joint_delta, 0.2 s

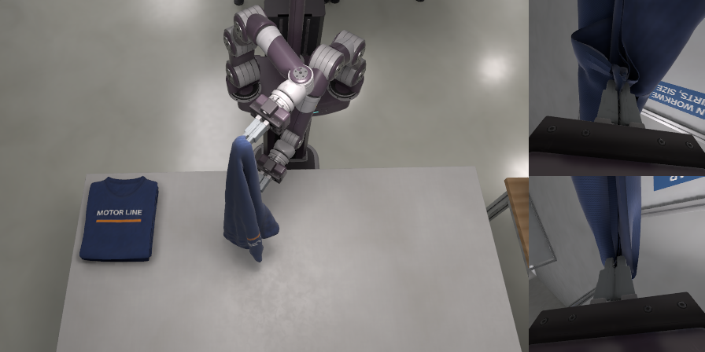R joints -29 0 19 70 96 -70 -95, 541 -165 777, 75 -65 -10, 65 76 -3, 5. L joints -37 18 33 99 2 -51 -1, 528 -152 426, 80 -57 -17, 58 82 1, 7. Torso joints 838. Base. Camera 1091 -118 1732, -43 0 -90, 1 100 -1

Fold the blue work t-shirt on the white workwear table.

R500500500500499499501499 L500500500500499500501496 B500500500
